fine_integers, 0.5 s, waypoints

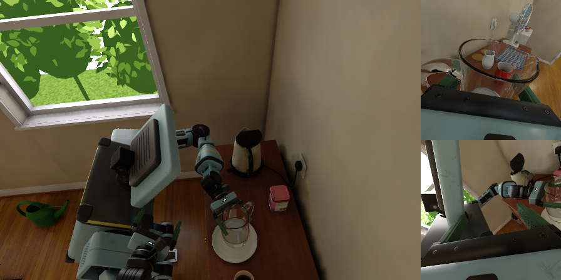R 267 -181 402, 22 95 -24, 85 -31 -43, 110. L 518 -133 180, 43 -87 -24, -90 -44 -1, 101. Camera 462 -565 1167, -2 67 -74, 99 -6 -8
26707,-18068,40237,-17348,-8147,-9324,11000,51763,-13263,18045,17454,-11020,13798,10074

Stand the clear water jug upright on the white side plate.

26583,-18035,40289,-17341,-8155,-9332,11000,51629,-13424,17525,17446,-10985,13782,9108
